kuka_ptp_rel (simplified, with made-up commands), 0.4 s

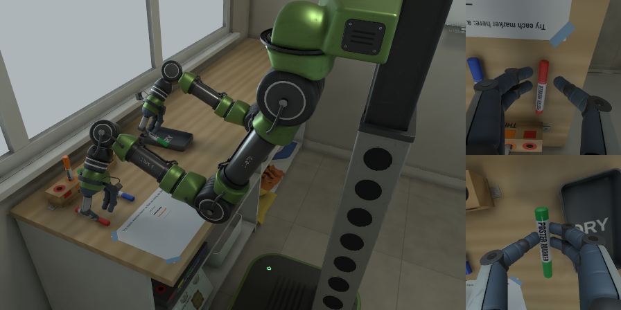R joints -9 24 94 40 -91 110, 646 -60 847, 24 7 -97, -9 -99 -9, 9, tips 0 -12 141, 12 14 145, -12 14 145. L joints 3 18 98 -41 -106 -113, 564 314 809, 0 0 -100, 8 100 0, 29, tips 0 23 145, 12 -23 146, -12 -23 147. Torso joints 518. Base. Camera -69 916 1583, 30 -76 -57, -92 -39 4

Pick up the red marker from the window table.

R: PTP_REL {A1 5.13, A2 6.24, A3 -11.78, A4 -1.27, A5 -3.48, A6 2.26}
R: GRIP(0.0)
L: PTP_REL {A1 0.03, A2 -0.07, A3 0.15, A4 0.01, A5 -0.03, A6 -0.05}
L: GRIP(29.2)
